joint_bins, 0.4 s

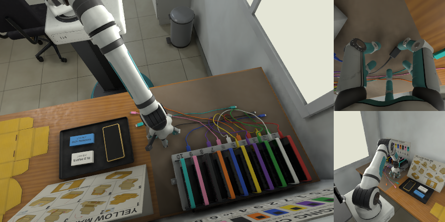R joints -26 56 82 10 42 -160, 606 303 842, -3 11 -99, -100 2 4, 73, tips 0 -45 146, 43 -14 146, 26 36 147, -26 36 147, -43 -14 147. Torso joints 734. Base. Camera 822 288 1599, -38 6 -92, 19 98 -2

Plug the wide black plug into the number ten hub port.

126 126 130 128 128 130 118 128 128 128 128 128 128 128 128 128 128 128 128 128 128 128 128 128 128 128
